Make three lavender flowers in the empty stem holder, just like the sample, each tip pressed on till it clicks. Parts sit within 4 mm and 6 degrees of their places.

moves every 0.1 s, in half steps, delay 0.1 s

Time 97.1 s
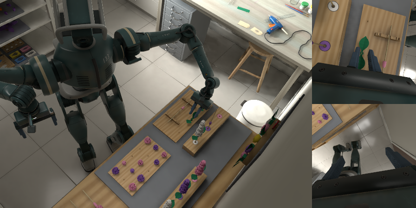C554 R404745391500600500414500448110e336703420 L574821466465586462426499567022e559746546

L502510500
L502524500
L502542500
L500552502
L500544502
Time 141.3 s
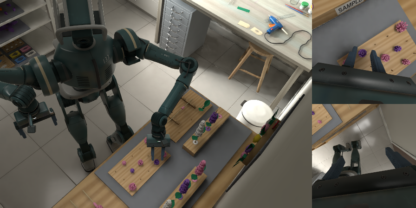C554 R404745391500600500414500448110e336703420 L526822398502585447400500495036e558750489

L500540500
L500550500
L500544500
L498530500
L500516500
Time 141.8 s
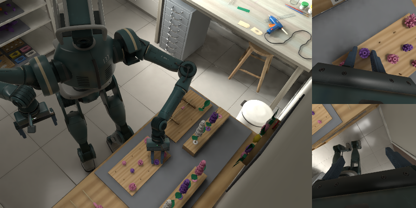C554 R404745391500600500414500448110e336703420 L526832398502585447400499495036e557756488

hold
hold
L500500502500500500486
hold
hold
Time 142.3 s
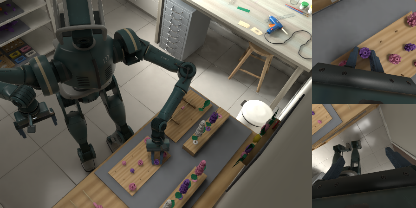C554 R404745391500600500414500448110e336703420 L526833399502585447400499495024e557757488

hold
hold
L500500500500500500497
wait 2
L500490500e500486498
L500478500
L502458500
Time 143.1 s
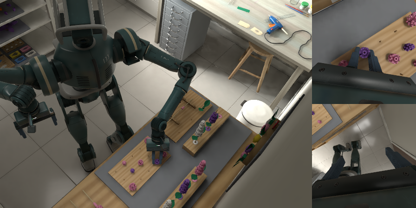C554 R404745391500600500414500448110e336703420 L526831399502585447400499495024e558754488

L506442508
L521434524
L537436542
L550440556
Re500500500 L556444562e517466585
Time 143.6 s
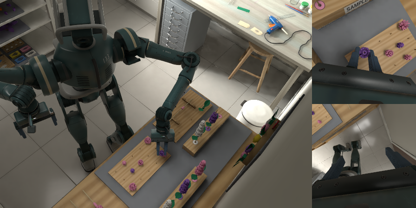C554 R404745391500600500414500448110e336703420 L533814407502585447400499495024e562746501

L557446566
L557446566
L557448566
L557448566
L557448566
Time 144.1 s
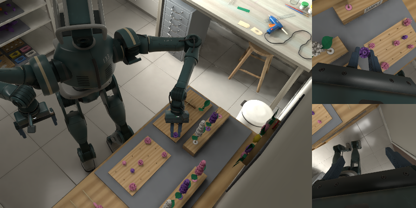C554 R404745391500600500414500448110e336703420 L549799425502585447400498495024e563742526

L557446566
L557446566
L557448566
L557448566
L558446564
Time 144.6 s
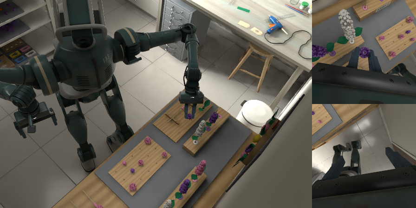C554 R404745391500600500414500448110e336703420 L565784443502584446400499495024e558743546

L563450560
L570456551
L567466538
L558476523
L543486511
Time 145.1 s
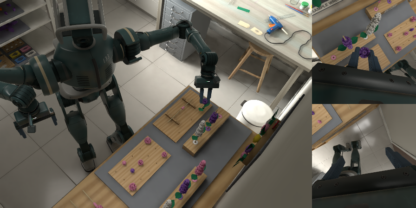C554 R404745391500600500414500448110e336703420 L581774454502584446400499495024e556744552

L528492505
L514496502
hold
hold
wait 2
L498502500500502500500
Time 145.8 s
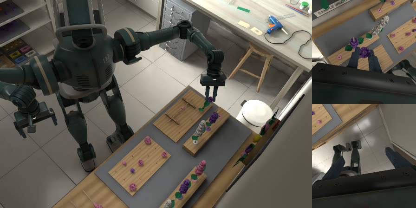C554 R404745391500600500414500448110e336703420 L586772455502584447400499495024e556743551

hold
L500502500500500500500
hold
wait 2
L506500493
L514500485
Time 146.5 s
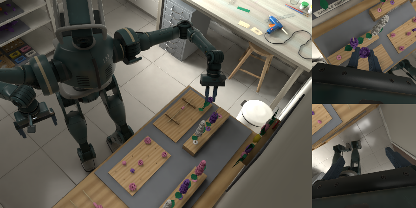C554 R404745391500600500414500448110e336703420 L586773455502584447400499495024e557743550

L525500475
L535498468
L538500466e514482460
L530504471500498498500e511484466
L519510482e504490483
